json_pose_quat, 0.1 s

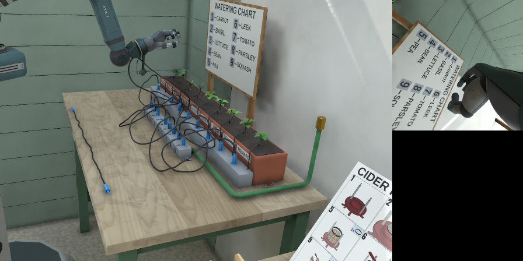R 575 -409 1186, 30 -94 16, 85 34 41, 10, tips 18 29 106, 18 65 108, 6 43 74. Base. Camera -662 -1162 1427, 81 43 -39, 49 -87 6
{"arm": {"position": [0.575, -0.409, 1.186], "rotation": [0.698, 0.483, 0.430, -0.309], "gripper": 0.010, "thumb": [0.018, 0.029, 0.106], "index": [0.018, 0.065, 0.108], "middle": [0.006, 0.043, 0.074]}, "base": [0.000, 0.000, 0.000]}

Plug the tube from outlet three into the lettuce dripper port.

{"arm": {"position": [0.575, -0.409, 1.199], "rotation": [0.698, 0.483, 0.431, -0.307], "thumb": [0.017, 0.029, 0.106], "index": [0.017, 0.065, 0.108]}}
